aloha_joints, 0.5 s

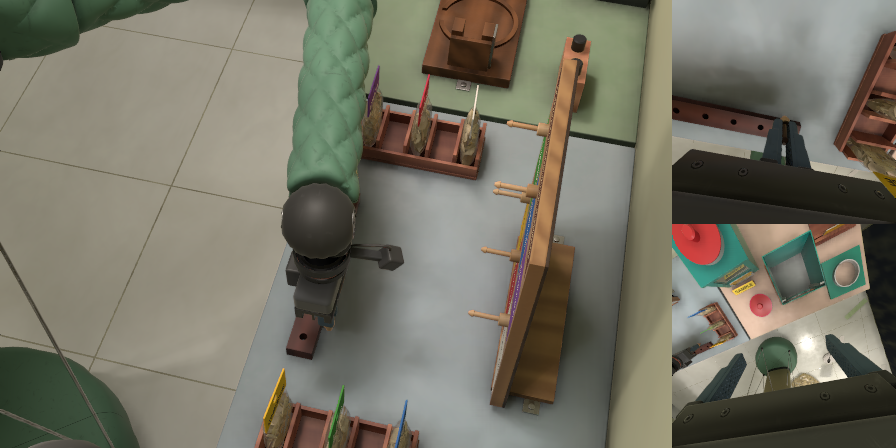R joints 132 50 -108 105 -61 98 -127, 694 -258 1227, 0 0 -100, 0 -100 0, 110. L joints 83 59 -91 128 80 -86 80, 605 238 824, 4 1 -100, 19 -98 0, 7. Torso joints 561. Base. Camera 901 -349 1950, -25 52 -81, 90 43 -1
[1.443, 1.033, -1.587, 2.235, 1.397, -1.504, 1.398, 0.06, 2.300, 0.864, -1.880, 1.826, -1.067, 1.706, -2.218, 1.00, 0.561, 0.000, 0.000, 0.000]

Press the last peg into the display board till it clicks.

[1.492, 1.050, -1.559, 2.302, 1.122, -1.510, 1.456, 0.00, 2.300, 0.864, -1.880, 1.826, -1.067, 1.706, -2.219, 1.00, 0.561, 0.000, 0.000, 0.000]
